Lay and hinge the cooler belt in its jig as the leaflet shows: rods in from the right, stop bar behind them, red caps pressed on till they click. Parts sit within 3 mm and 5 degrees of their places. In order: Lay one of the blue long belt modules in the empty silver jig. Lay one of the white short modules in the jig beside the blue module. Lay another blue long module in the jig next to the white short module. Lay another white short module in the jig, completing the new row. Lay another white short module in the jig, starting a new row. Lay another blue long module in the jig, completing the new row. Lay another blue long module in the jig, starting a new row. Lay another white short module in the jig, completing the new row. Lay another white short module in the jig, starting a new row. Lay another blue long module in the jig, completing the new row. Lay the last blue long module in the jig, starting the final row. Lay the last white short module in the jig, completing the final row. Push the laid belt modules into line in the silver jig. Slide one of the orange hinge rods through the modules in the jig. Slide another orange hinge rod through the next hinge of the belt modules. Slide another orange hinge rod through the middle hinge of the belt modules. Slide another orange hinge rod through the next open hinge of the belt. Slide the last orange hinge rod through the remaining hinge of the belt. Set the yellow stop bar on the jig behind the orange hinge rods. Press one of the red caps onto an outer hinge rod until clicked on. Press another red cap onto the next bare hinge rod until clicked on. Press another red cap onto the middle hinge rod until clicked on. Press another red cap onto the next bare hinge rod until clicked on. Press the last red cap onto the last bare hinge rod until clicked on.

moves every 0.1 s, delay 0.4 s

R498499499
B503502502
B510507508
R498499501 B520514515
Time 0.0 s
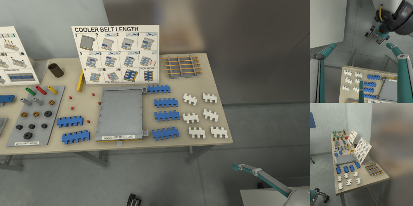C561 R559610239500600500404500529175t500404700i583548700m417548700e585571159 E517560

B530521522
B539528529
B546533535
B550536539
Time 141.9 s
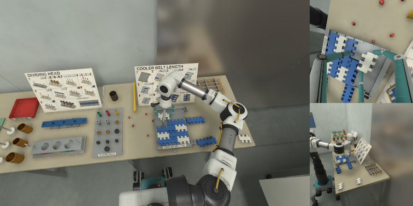C561 R511733351498598478509522597082t500453700i542524699m458523699e592668329 E494560

hold
Rm514499498
Ri485497498m515499498
Ri484497498
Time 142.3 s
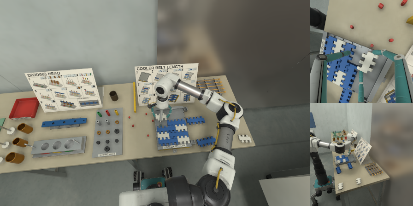C561 R509735351498598478508522597083t500453700i542524700m458523699e591669330 E494560

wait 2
R500499499500499500500i484497498m516498499
R500500500500498501500
Ri483497498
R500501499m517498498
R499502499
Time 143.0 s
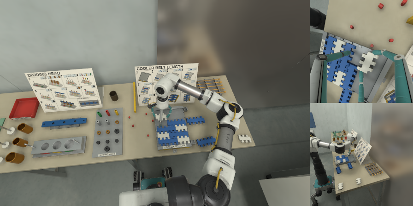C561 R509735351498598478508522597083t500453700i542524699m458524699e591669330 E494560

R499503499
R500503499m518497498
R500503499i482497498
R501503499
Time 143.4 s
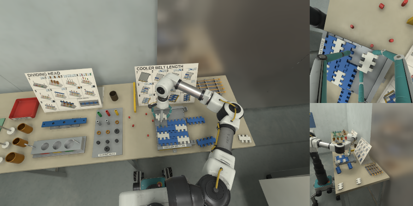C561 R509735351497597478507522597083t500453700i542524699m458524700e591670329 E494560

R500503499i482496498
R499504499m519497498
R499505499
R498505499
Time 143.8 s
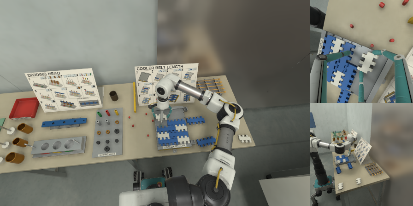C561 R510737351497597478507522597083t500453700i542524699m458524700e591670329 E494560

R498503499t500496500i484498499m516498498
R498501498t500494500i487500499m513500499
Rt500497500i485499499m515499498
R499499497t500495500i491501499m510502499
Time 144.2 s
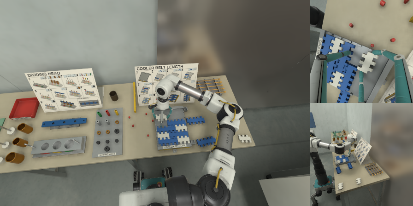C561 R510739351497597478507522597082t500453700i542524699m458524700e592671329 E494560

Rt500496500i492501499m509502499
Ri493502499m508502499
Ri494501500m507502500
Ri494500500m505501500
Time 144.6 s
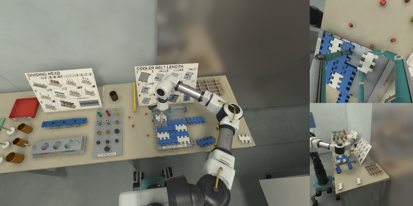C561 R509739351497597478507522597086t500449700i542525700m458525699e591671329 E494560

Ri495500500m504501500
Ri496499500m503501500
Ri497499500m502501500
Ri498499500m501501500
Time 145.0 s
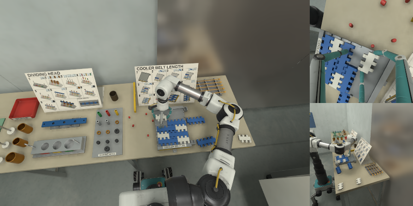C561 R510739351497597478507522597092t500445700i543528700m458527699e591671329 E494560

Ri499499500m500501500
Rm499501500
Ri501500500m499501500
Rm498500500
Ri502500500m497500500
Ri503500500m497499500
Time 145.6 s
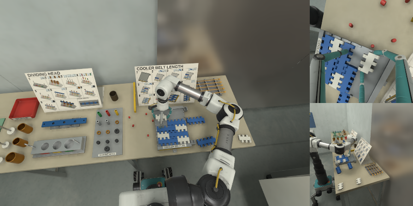C561 R510739351497597478507522597093t500445700i544527700m456528699e591671329 E494560

Ri503500500m497500500
hold
Rm499500500
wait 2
R499495499
R499491499
R499488499
R499488500t500503500i498499500m503498500
R498490505498498499500t500508500i493496500m507496500
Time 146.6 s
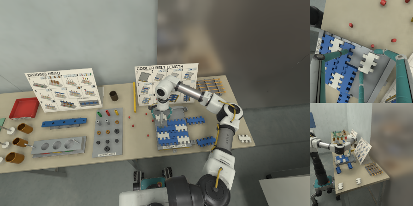C561 R510739351497597478507522597097t500445700i547527700m452528699e592671329 E494560

R498492510496496499500t500512500i490494500m511494500
R497495516495494499500t500512500i490494500m510494500
R496497520494493499500t500512500i490494500m510494500
R496498521493493499500t500512500i490494500m510494500
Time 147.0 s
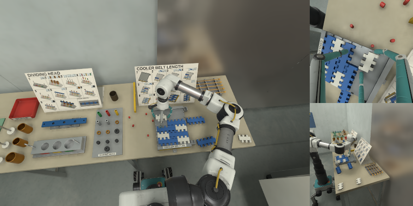C561 R510736351497597478507522597094t500446700i546527700m454527699e591670330 E494560

R496499522493493499500t500501500i499499500m501499500
R496500521493493500500t500505499i493496499m507496499
R497502519494493500500t500503500i498499500m502499500
R498506513496495500500t500505500i496498500m504498500
